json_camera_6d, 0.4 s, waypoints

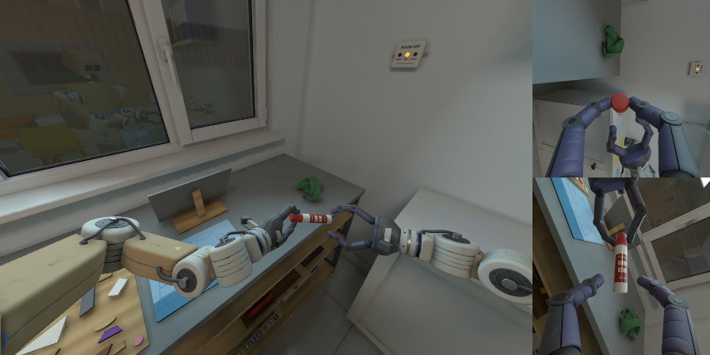R 191 128 498, -81 -12 57, 12 -99 -4, 48, tips 0 -33 146, 0 32 147. L 81 116 508, 62 -16 77, 16 -93 -32, 20, tips 0 17 146, 0 -20 146. Base. Head 14 31. Camera 545, 0 -85 -52
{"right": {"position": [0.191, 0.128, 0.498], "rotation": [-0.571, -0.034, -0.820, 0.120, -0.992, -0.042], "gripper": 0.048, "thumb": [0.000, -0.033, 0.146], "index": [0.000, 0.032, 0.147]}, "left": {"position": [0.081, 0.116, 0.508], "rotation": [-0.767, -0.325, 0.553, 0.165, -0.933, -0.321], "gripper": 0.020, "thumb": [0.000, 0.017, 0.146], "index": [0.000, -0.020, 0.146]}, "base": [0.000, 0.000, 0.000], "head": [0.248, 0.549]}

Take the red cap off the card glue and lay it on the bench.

{"right": {"position": [0.182, 0.127, 0.504], "rotation": [-0.557, -0.028, -0.830, 0.122, -0.991, -0.048], "gripper": 0.034, "thumb": [0.000, -0.029, 0.146], "index": [0.000, 0.026, 0.146]}, "left": {"position": [0.081, 0.115, 0.507], "rotation": [-0.767, -0.325, 0.553, 0.164, -0.933, -0.321], "gripper": 0.006, "thumb": [0.000, 0.004, 0.141], "index": [0.000, 0.001, 0.139]}, "base": [0.000, 0.000, 0.000], "head": [0.247, 0.549]}
